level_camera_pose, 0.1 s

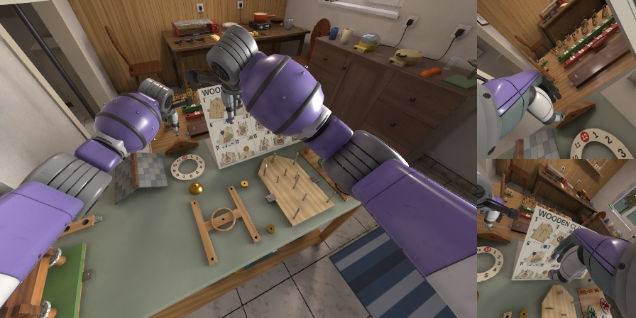R -20 303 448, 1 100 2, 3 -2 100, 24, tips 15 27 124, 23 66 126, 6 67 126, -10 40 66. L -245 437 550, 0 100 -1, 36 -1 -93, 28, tips 15 -25 124, 24 -68 125, 6 -68 125, -10 -40 66. Base. Head 0 48. Camera 552, 0 74 67, 100 0 0
R495576362501600502503498600024t500500500i500500500m500500500r500500500 L439609388500600499536499407028t500500500i500500500m500500500r500500500 B500500500 E500500

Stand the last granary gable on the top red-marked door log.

L439613389499600500540500408028i500500501
